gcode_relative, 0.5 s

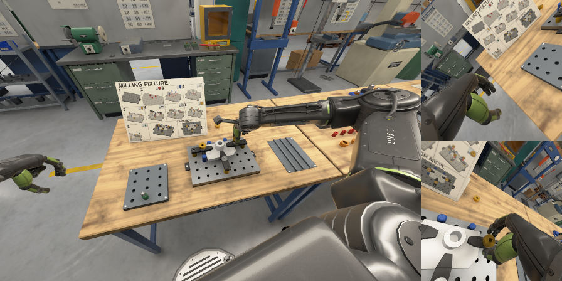R 481 -325 93, -1 -1 -100, 87 -49 0, 34, tips 15 22 125, 24 70 126, 6 71 125, -10 41 60, -22 40 54. L 489 332 161, -1 0 -100, -90 43 1, 39, tips 15 -20 124, 24 -74 125, 6 -74 125, -10 -40 66, -21 -39 59. Base. Head -23 46. Camera 97 -31 570, 64 -27 -72, -39 -92 0

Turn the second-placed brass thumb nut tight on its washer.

T1 G91 G1 X-0.7 Y0.7 Z-0.5 A0.0 B0.2 C42.6 S33.8
T1 M100 (index) -1.0 0.7 0.0
T1 M100 (ring) 0.1 -0.5 2.1
T1 M100 (little) 0.8 -1.4 4.3
